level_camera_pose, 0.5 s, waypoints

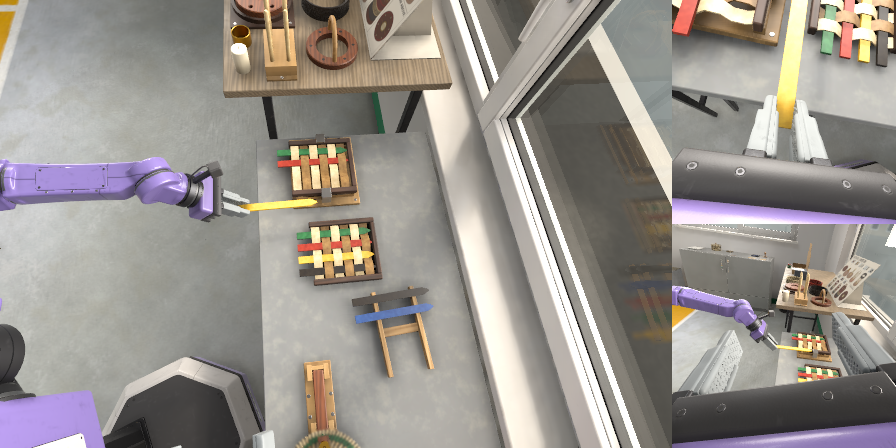R -92 415 -85, -16 7 98, 94 -30 18, 94. L -171 773 341, 67 74 8, 13 -1 -99, 17. Camera 851, 6 93 37, 100 -7 0
R477604229484507598594470518094 L457693335567574508513499401017

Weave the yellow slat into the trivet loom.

L438698359567574507511499401000
